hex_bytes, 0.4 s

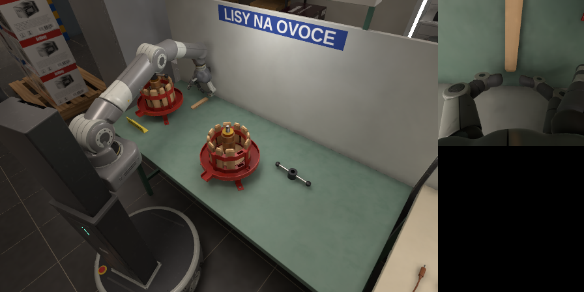R -147 884 1363, 5 100 5, -73 0 68, 29, tips 0 -28 158, 30 125 157, 0 25 160, -30 125 157. Base. Camera 926, -5 70 71, 100 7 0

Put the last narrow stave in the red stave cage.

8177FF9447EB814800CF0800800800800800800800800800800800800800800800
